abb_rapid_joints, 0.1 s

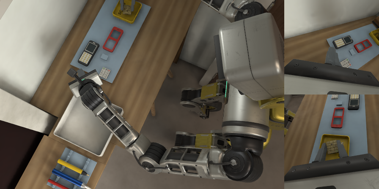R joints 47 42 -18 47 -94 106 -102, 492 -366 51, -3 71 -70, 100 5 0, 34. L joints 50 6 -39 71 -133 62 -17, 615 -38 94, 46 -59 -67, -78 -62 0, 0. Torso joints 405. Base. Camera 319 264 1168, 4 -23 -97, -99 -16 -1
T_ROB_R: MoveAbsJ [46.6,42.2,-18.1,46.9,-94.2,105.8,-102.1], vmax, fine, tool0;
T_ROB_R: g_MoveTo 33.5;
T_ROB_L: MoveAbsJ [49.9,5.7,-39.2,70.6,-132.6,61.6,-16.7], vmax, fine, tool0;
T_ROB_L: g_MoveTo 0.0;
Set_torso [405.4];
Set_base [0.0,0.0,0.0];

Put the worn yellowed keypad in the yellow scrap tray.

T_ROB_R: MoveAbsJ [46.9,41.3,-19.2,43.6,-95.0,104.6,-104.8], vmax, fine, tool0;
T_ROB_R: g_MoveTo 0.0;
T_ROB_L: MoveAbsJ [49.9,5.7,-39.2,70.7,-132.6,61.6,-16.7], vmax, fine, tool0;
T_ROB_L: g_MoveTo 0.1;
